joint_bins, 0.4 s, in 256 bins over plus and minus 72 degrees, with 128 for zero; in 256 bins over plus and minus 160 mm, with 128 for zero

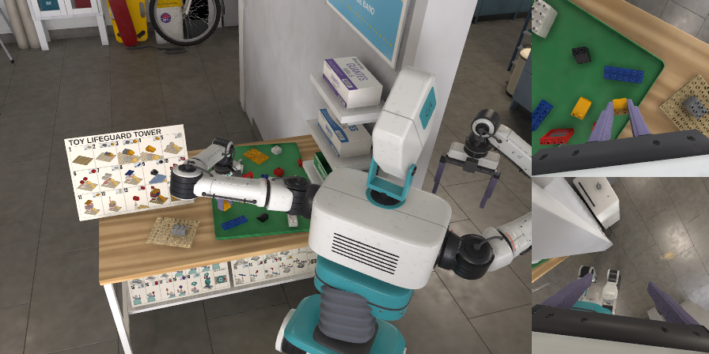R joints 107 42 -65 115 -61 115 -97, 330 -174 303, 0 0 -100, 0 -100 0, 128. L joints 73 121 -89 114 -88 74 -113, 198 576 47, 0 0 -100, -96 27 0, 30. Torso joints 262. Base. Camera -895 -132 1246, 69 34 -64, 46 -89 2

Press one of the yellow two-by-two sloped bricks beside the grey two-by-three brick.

128 128 128 128 128 128 128 255 131 152 124 128 132 129 136 0 128 128 128 128
